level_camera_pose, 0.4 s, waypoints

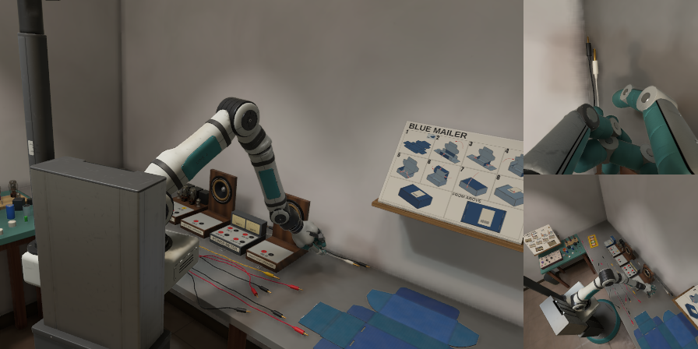R 289 691 1335, 71 65 27, -70 62 35, 21, tips 0 19 116, 16 -5 147, -14 -15 90, -10 13 147, -16 -5 147. Base. Camera 787, 3 30 95, 100 -9 0
R572673584571565527430562535021t500500500i500500500m500500500r500500500l500500500 B500500500

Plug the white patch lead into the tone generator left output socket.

R582679596574559533433566534028t500510484m502498504r501500500
